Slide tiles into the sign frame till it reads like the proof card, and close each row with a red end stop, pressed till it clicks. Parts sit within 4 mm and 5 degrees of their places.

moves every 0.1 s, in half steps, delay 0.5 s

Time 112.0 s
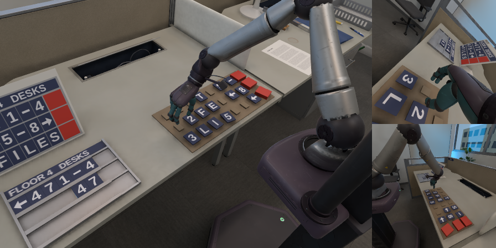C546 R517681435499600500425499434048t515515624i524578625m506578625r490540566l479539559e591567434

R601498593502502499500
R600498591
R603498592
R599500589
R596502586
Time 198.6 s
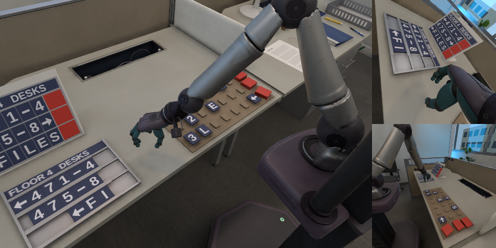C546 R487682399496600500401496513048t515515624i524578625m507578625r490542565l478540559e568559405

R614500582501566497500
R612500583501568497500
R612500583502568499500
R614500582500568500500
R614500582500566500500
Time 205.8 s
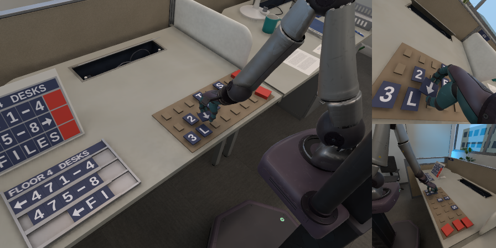C546 R537683438501600500451500587039t515519624i523574625m507574626r490543556l478542551e583550402

R389498421498428501500
R389496421498428501500t502513498i499494499m499494498
R389498421498428501500
R389496421499430503500
R389498421499430503500i499493499
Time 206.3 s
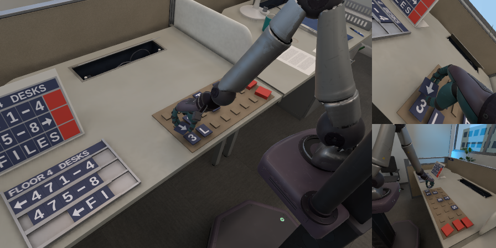C546 R513683421500600501414500551040t515519624i524574625m507574625r490543556l478542551e578552404

R390496423499430503500t500514498
R390498423499428503500
R392498424499430503500e436574515
R396500427499432503500e430580506
R408502434499440503500e432580498
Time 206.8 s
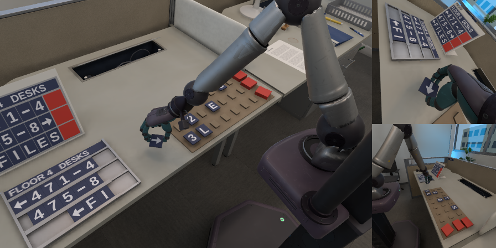C546 R490683404501600500400501500039t516519624i523574625m506573625r490543556l478542551e570559408

R422508444498450501500t501512498i500494499e440578497
R444516460500464500500m500495499e451568498
R463524472500476500500t500511498e461558498
R480528484501486502500e475544500
R493526492e484530501
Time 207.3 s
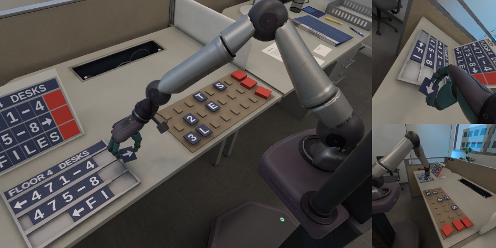C546 R467683388500600500413500451039t515519625i523574625m506573625r490543556l478542551e558573412

R499516496t501510498i499495499
hold
hold
Rt501514498i500493499m500494499
Rt501516497i500492499m500493498
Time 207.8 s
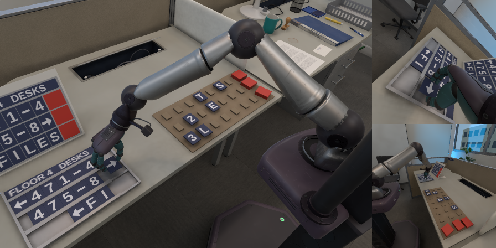C546 R456688381501600500426501433040t515519625i524574625m506574625r490543556l478542551e548586412

R502498499t501517497
R502500499t501515497
R504510499500498500500t501514497i499493498
R505520496t501513498m500494499
R506524498t501512498i499494499
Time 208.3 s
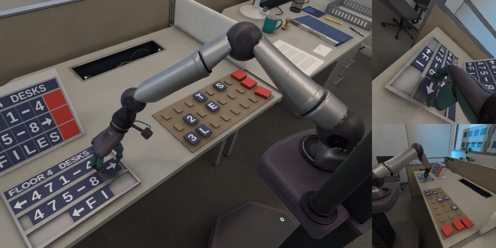C546 R456690381500600500426500432039t515519624i524574625m506574625r490543556l478542551e547588412

R504520499t501514498m500494498
Ri499493499m500493498
R501504502
R499500503
Rt501513498i500494499m499494498
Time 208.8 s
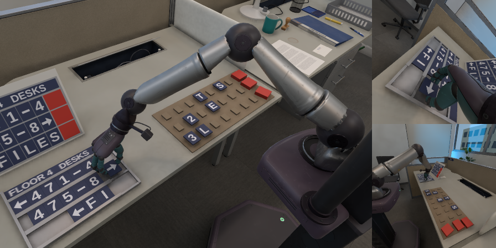C546 R456692380500600500427500432039t515519624i524573625m506573625r490543556l478542551e547589412

R499500503t500510498i500495499m499495498
Rt500511498
Rm500495499
Rt500515497i499493499m500494499
Rt500518497i499492499m500493499
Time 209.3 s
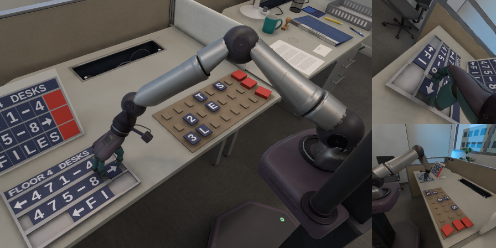C546 R456694381500600500427500432039t515519624i524573625m507573625r490543556l478542551e546591413

Rm500492498
Rt500509499i499496499m500496499
R502498499t500499500i500500499m499500500
Rt500497500i500502500m500502500
Rt500496500i500504500m500504500
hold
R503498497
hold
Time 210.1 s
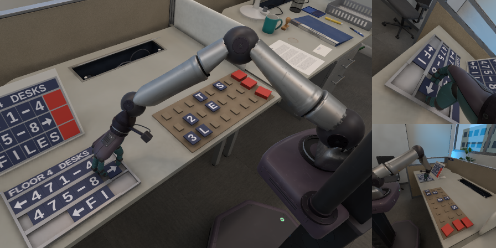C546 R456694381500600500427500432039t516519625i524573625m507573625r490543556l478542551e546592413

Rt500498500m500501500
hold
hold
R501496489494500506500
R499494477489502512500
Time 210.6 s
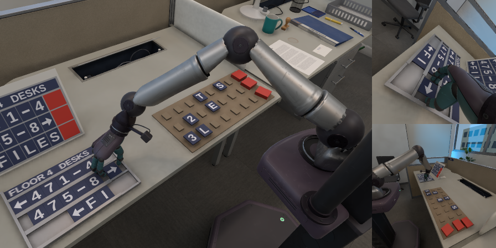C546 R456694381500600500427500432047t516516625i524578625m507577625r490543556l478542551e546591413

R490494470486502515500r500499502l500499501
R478494467486502515500t500501500
R470496468
R468498468t500502500r500500501l501500501
R476498472499500503500r500500501l501500501
R482500479499500503500t500503500
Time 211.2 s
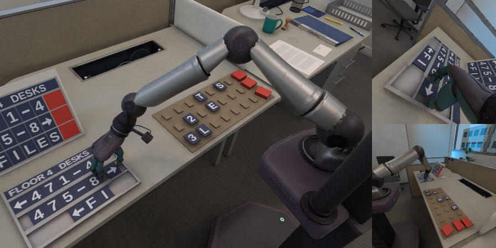C546 R456694379497600497427496432049t516514625i524578625m507578625r490543556l478542551e546592414

R489500487l500500501
R493500492
Rt500503499
hold
hold
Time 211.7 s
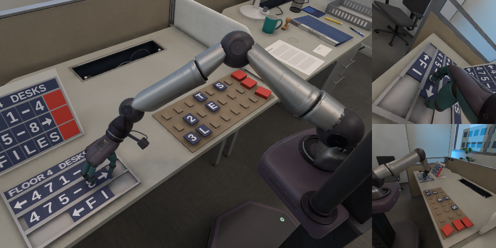C546 R450693372491599491427488433049t515513625i524578625m507578625r490542558l478541552e545596414

hold
R505486503t500503500
R511474507
R525454517502500499500
R546444529503500497500t500499500r500500502l501499502
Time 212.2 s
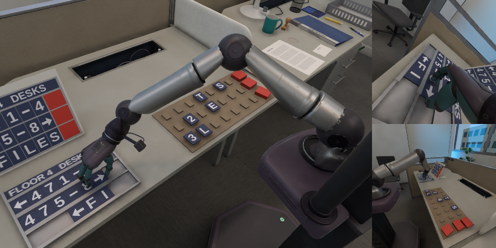C546 R448693371491599491427487433048t515514624i524578625m507578625r490542558l478541553e543598413

R570444544504500494500r500500503l501499504
R591456558506500494500r500500504l500500503
R604474566508500491500r500500503l500500503
R613486572508500491500
R615494573507502489500r500500502
R618498574508502491500l500500501e573450530
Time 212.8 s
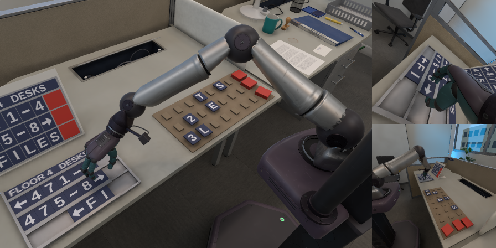C546 R453686374491599492427488433046t516517624i524578625m507578625r490542560l478540554e547592415

R618498574506500492500
R618498576504500494500r500499501
R618498576l500499501
R618500576r500499501
R618500574r500499501l501499501
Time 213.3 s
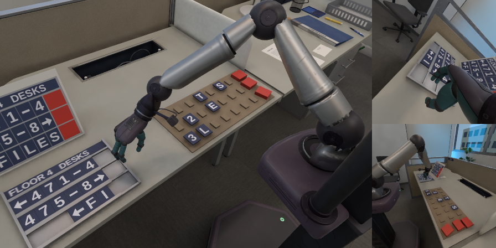C546 R475682389497600497426496433047t515516624i524578625m507578625r490542564l478540558e562578423

R618500576
R618498576
R618498576500502500500
R615500571
R607502568e587490509
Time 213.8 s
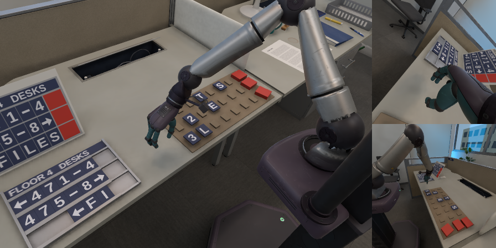C546 R499682405499600500425500434047t515516624i524578625m507578625r490540565l478539559e580570432

R591504558e569494504
R573506547e554498503
R551512532
R534516520
R518518509
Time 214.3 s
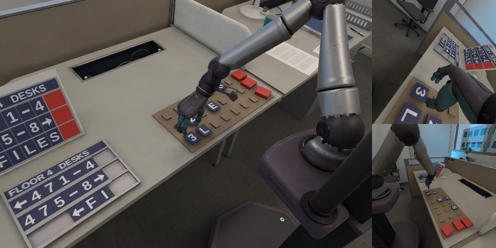C546 R524682421499600500425499434047t515516624i524578625m507578625r490540566l479539560e603568439

R509516503
R502512499
hold
hold
R502498499
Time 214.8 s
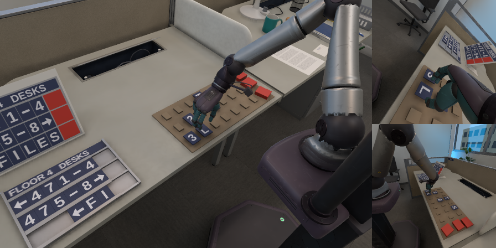C546 R536684430499600500425499434047t515516624i524578625m507578625r490540566l479539560e615568441

hold
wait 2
R499512498
R497524499500502500500
R497532499
R499530498
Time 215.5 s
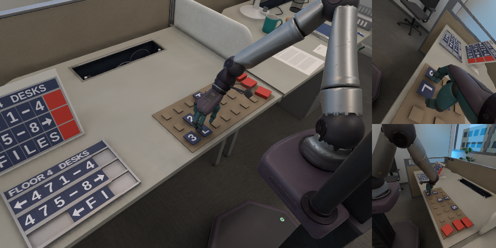C546 R537686430500600500425500434047t515516624i524578625m507578625r490540566l479539560e615570442

R502522499
R502516499
hold
hold
hold
